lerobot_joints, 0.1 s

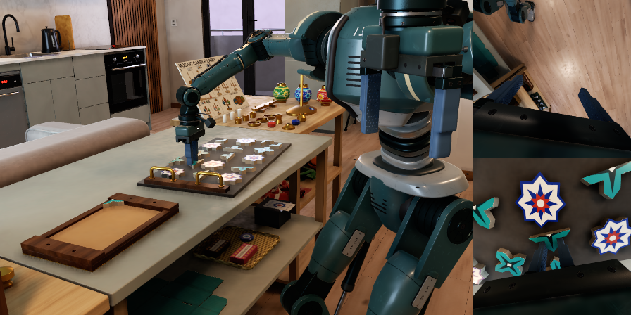R joints 75 88 -103 96 87 -63 52, 340 -520 27, -1 0 -100, 69 72 0, 21. L joints 2 109 12 100 111 -99 13, 358 472 339, 0 0 -100, 0 100 0, 110. Torso joints 391. Base. Camera 727 906 479, -34 -89 -29, -93 36 -3
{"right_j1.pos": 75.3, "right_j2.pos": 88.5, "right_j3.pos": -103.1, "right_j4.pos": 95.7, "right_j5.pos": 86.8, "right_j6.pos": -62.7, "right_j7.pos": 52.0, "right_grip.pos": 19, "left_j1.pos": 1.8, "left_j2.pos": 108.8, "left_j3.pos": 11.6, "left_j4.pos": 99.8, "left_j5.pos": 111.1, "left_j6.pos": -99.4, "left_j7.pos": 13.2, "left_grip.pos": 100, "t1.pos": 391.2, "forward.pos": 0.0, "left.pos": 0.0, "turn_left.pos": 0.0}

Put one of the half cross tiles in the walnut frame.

{"right_j1.pos": 75.9, "right_j2.pos": 89.2, "right_j3.pos": -102.3, "right_j4.pos": 96.5, "right_j5.pos": 86.8, "right_j6.pos": -64.1, "right_j7.pos": 52.0, "right_grip.pos": 14, "left_j1.pos": 1.9, "left_j2.pos": 108.8, "left_j3.pos": 11.5, "left_j4.pos": 99.9, "left_j5.pos": 111.1, "left_j6.pos": -99.4, "left_j7.pos": 13.2, "left_grip.pos": 100, "t1.pos": 391.3, "forward.pos": 0.0, "left.pos": 0.0, "turn_left.pos": 0.0}
